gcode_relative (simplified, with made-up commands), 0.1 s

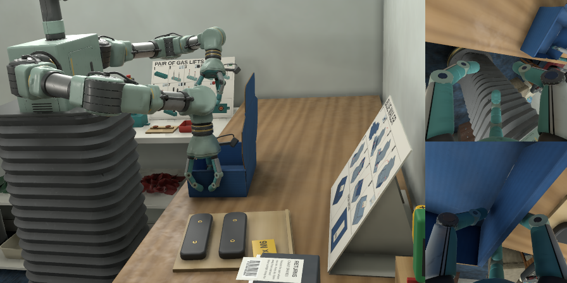R 540 -208 36, 0 -10 -99, 1 -99 10, 25, tips 0 -25 145, 15 10 143, -15 11 143. L 451 271 172, 3 -50 -87, 76 -55 34, 62, tips 0 39 147, 34 -19 147, -33 -19 147. Base. Camera 920 -1463 583, -26 92 -30, 97 24 -9

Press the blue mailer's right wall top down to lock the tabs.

T1 G91 G1 X0.0 Y0.0 Z0.0 A0.0 B0.0 C0.0 S43.4
T1 M100 (thumb) 0.0 0.9 0.8
T1 M100 (middle) 1.4 -0.4 0.2
T2 G91 G1 X0.0 Y0.0 Z0.0 A0.0 B0.0 C0.0 S61.9
